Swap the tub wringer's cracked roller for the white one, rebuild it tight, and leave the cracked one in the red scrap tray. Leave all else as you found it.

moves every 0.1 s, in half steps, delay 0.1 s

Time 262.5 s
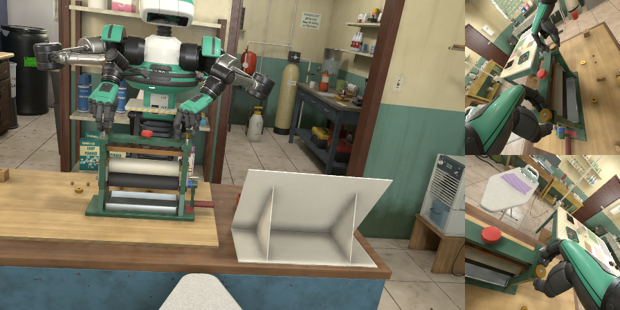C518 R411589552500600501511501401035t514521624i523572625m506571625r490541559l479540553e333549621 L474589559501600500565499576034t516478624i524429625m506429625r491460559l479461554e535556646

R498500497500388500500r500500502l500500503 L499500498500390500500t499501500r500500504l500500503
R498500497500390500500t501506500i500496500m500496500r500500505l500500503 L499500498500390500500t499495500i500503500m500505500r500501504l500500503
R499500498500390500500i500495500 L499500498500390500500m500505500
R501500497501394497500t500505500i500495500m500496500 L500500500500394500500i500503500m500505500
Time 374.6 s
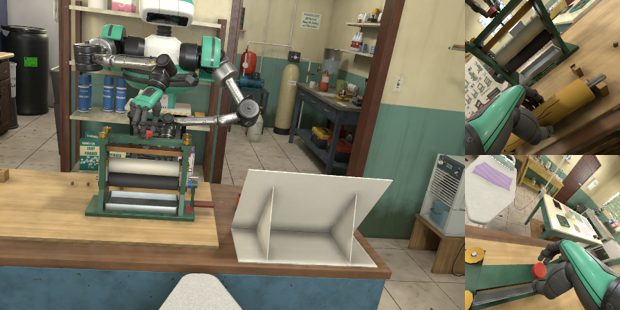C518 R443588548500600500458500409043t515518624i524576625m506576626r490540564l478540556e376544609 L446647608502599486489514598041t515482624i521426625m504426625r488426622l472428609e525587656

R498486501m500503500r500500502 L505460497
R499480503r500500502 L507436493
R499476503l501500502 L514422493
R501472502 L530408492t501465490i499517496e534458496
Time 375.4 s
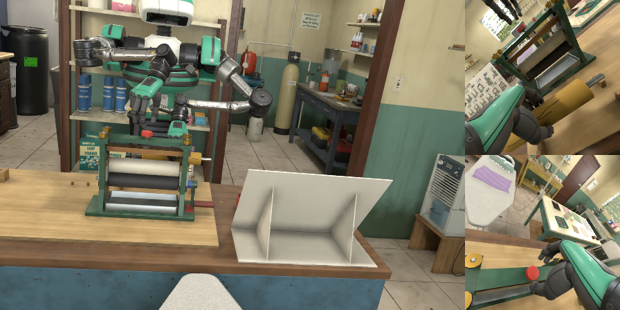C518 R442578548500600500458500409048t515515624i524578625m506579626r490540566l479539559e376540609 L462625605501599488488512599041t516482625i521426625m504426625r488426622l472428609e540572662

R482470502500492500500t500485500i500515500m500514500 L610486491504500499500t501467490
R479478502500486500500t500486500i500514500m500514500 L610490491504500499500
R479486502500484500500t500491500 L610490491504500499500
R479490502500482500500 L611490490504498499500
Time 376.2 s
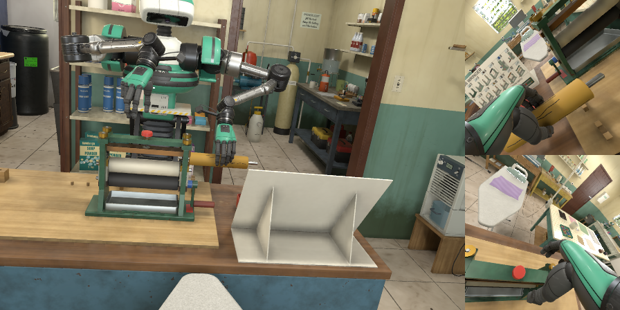C518 R434573549500600500479500402083t515498625i524596626m506596626r490540566l479539559e363537609 L510622601500600496488504599041t516482625i521426625m504426625r488426622l472428609e555548690

R472498502500482500500 L610492484504498499500
R472496502500482500500 L609490475504498499500
R474496501500480500500 L606490467504500499500
R474498501500480500500 L603492459
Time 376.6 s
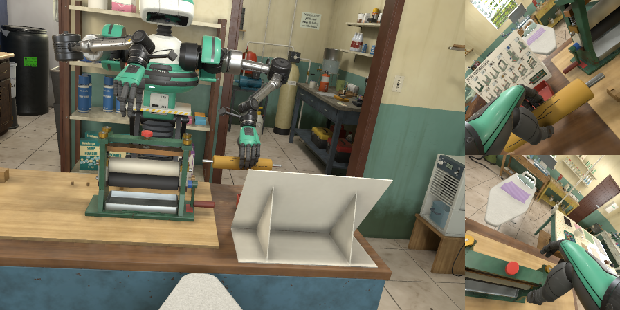C518 R430572549500600500490500400083t515498625i524596626m506596626r490540566l479539559e356538611 L528622597500600499488501599041t516482625i521426625m504426625r488426622l472428609e556544695

R474498501500482500500 L599492450
R474498501500482500500 L595492441t500467490
R474498501500482500500 L589494435
R472496502500482500500 L586494430
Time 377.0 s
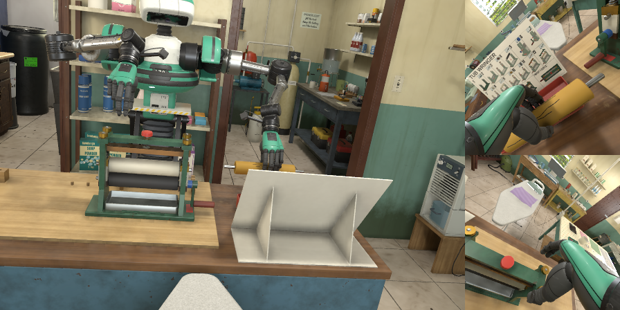C518 R425572549500600499503499400083t515498625i524596626m506596626r490540566l479539559e349539613 L548622586500600500488500599041t515482625i521426625m504426625r488426622l472428609e555547690

R473496503500482500500 L579498432
R472496502500482500500 L572502435
R474498501500482500500 L562516446e485524435
R477498501502484499500 L544534461
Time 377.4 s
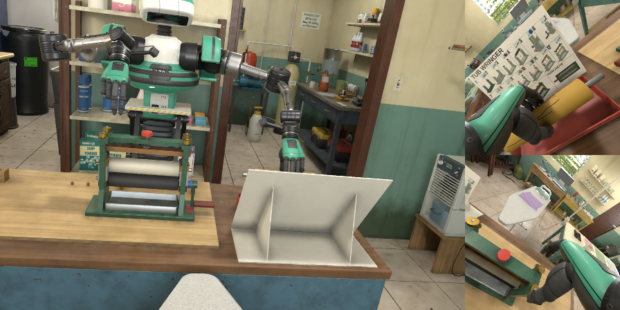C518 R419571549500600499517499402083t515498625i524596626m506596626r490540566l479539559e343540615 L564625572499600500488500599041t515482625i521426625m504426625r488426622l472428609e553553678

R478498503503486501500 L526546478
R479496502500488500500 L509552492
R482496502500488500500 L502544499
R485498503500490500500 L498534501
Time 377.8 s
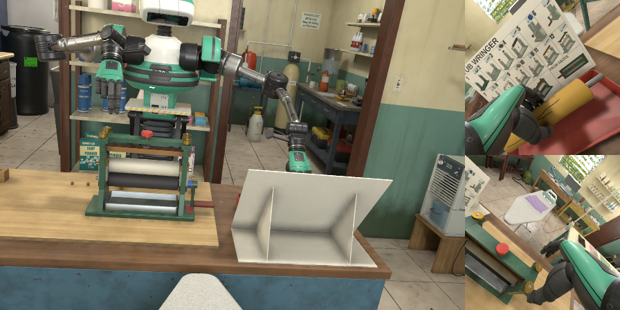C518 R416571549500600500526500403083t515498625i524596626m506596626r490540566l479539559e339541617 L567635569500600499488501599041t515482625i521426625m504426625r488426622l472428609e550557672

R489498502500492500500 L498522504
R494498502
Lt499467490m501509498
hold
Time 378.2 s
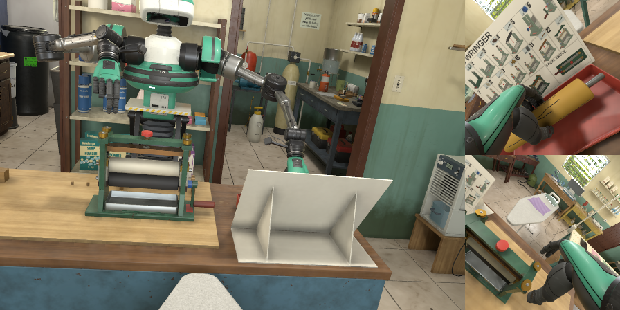C518 R415571549500600500528500404083t515498625i524596626m506596626r490540566l479539559e338541618 L566637570500600499488501599041t515482625i521426625m504426625r488426622l472428609e550559671

hold
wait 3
L498492504
Lt499468491i500516497m501508498
hold
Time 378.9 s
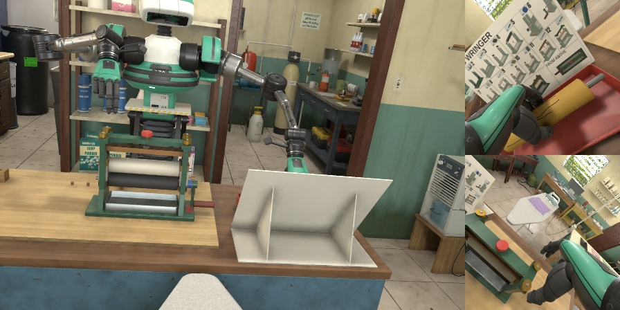C518 R415571549500600500528500404083t515498625i524596626m506596626r490540566l479539559e338541618 L567637570500600499488501599041t515482625i521426625m504426625r488426622l472428609e550558672

hold
L498508501
L499524503t499470491i500515496
L499536506t499470492
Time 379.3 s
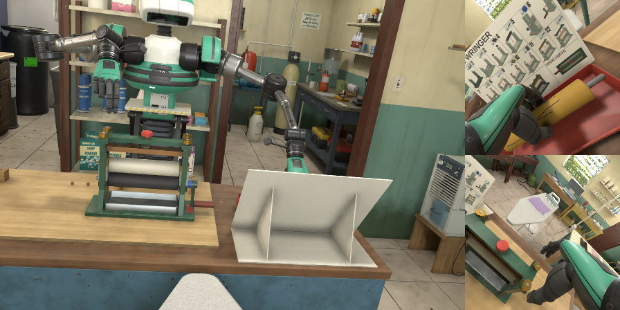C518 R415571549500600500528500404083t515498625i524596626m506596626r490540566l479539559e338541618 L566640570500600500488500599041t515482625i521426626m505426625r488426622l472428609e549560671

L501534504500498500500
L499532506t499468491
L501528504t499467490i499516496m500509497
L501520504t500466490
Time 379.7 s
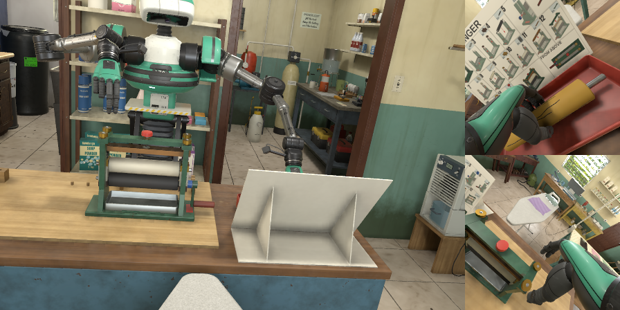C518 R415571549500600500528500404083t515498625i524596626m506596626r490540566l479539559e338541618 L567647571500600500488500599041t515482625i521426625m505426625r488426622l472428609e548563669

L499518503t499474494i500512498m500507498r500505499
L498510501t500491499i500504500m500502500r500502500
L498506501t500501500i500499500m500499500r500499500l500499500
Lt500501500i500499500m500499500r500498500l500498500
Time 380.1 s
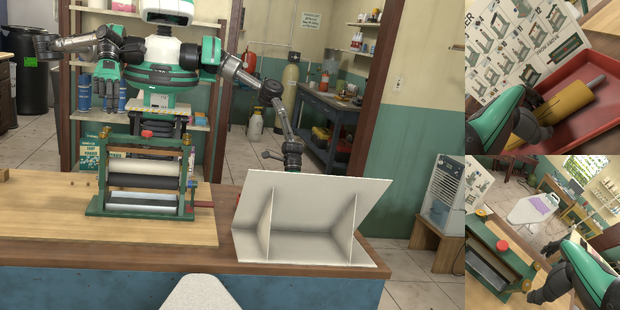C518 R415571549500600500528500404083t515498625i524596626m506596626r490540566l479539559e338541618 L567651571500600499487501599045t515485625i521425626m505425625r488425622l472428609e547565669

Lt500501500i500498500m500498500r500498500l500497500
Lt500501500i500498500m500497500r500497500l500497500
Lt500505500i500494500m500494500r500495500l500493500
L501500502l500493500
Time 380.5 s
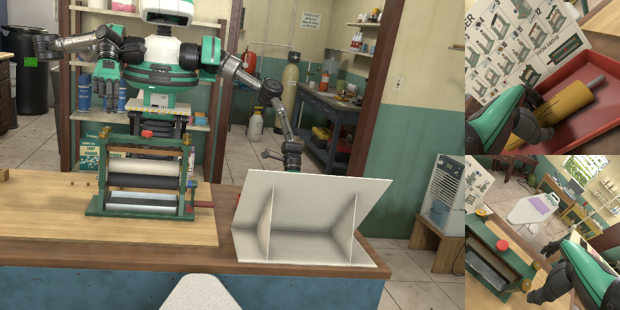C518 R415571549500600500528500404083t515498625i524596626m506596626r490540566l479539559e338541618 L566650571500600499488501599050t515487625i521422626m505421625r488421622l472423609e547565668

Lt500502500i500497500m500498500l500494500
Lt500499500
hold
hold
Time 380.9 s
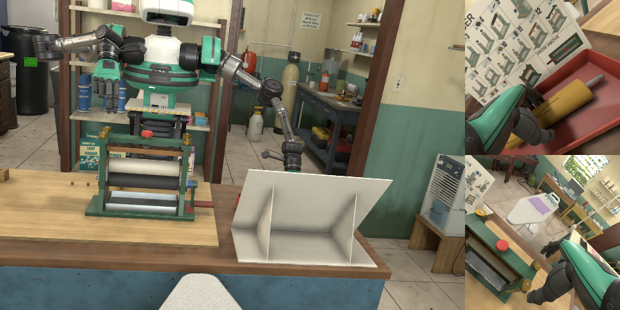C518 R415571549500600500528500404083t515498625i524596626m506596626r490540566l479539559e338541618 L567651571500600500488500599054t515488625i521419626m505419625r488419622l473417609e547565669

L500502500
Lt500499500
hold
hold
L500484500
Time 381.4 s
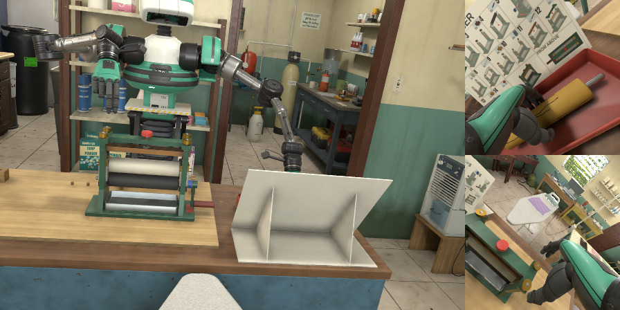C518 R415571549500600500528500404083t515498625i524596626m506596626r490540566l479539559e338541618 L567651571500600500488500599054t515487625i521419626m505419625r488419622l473417609e546565668

L500468500
L501446502
L501434502
L500416500
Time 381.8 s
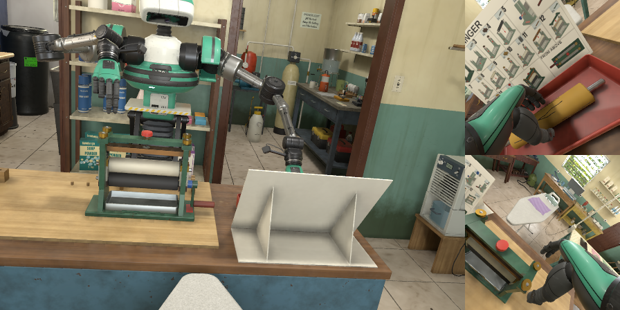C518 R415571549500600500528500404083t515498625i524596626m506596626r490540566l479539559e338541618 L567640572500600499488501599054t515487625i521419626m505419625r488419622l473417609e549561672

L498406501
L491398508e521450531
Re500494500 L483400518t500503500i500497500m499497500r500497499l500497500
L472408531506506501500t500509500i500492500m499491500r500491499l501494500
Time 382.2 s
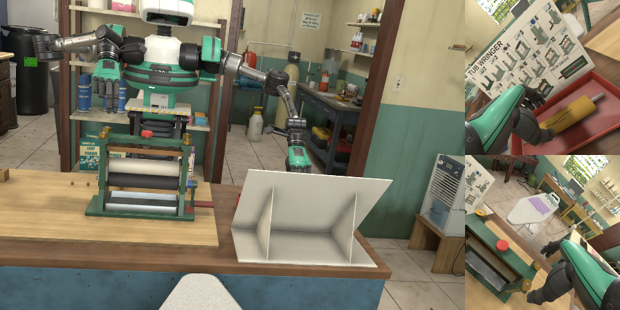C518 R415571549500600500528500404083t515498625i524596626m506596626r490540566l479539559e338541618 L565623573500600499487501599055t515488625i521418626m504418625r488418622l473416609e553552678

L465416541510512500500t500514500i500487500m500486500r500486500l500491498
L458434548513514501500i500489500l500493498
L455446547513514501500r500494500l499494498
L456458546513514501500l500497499
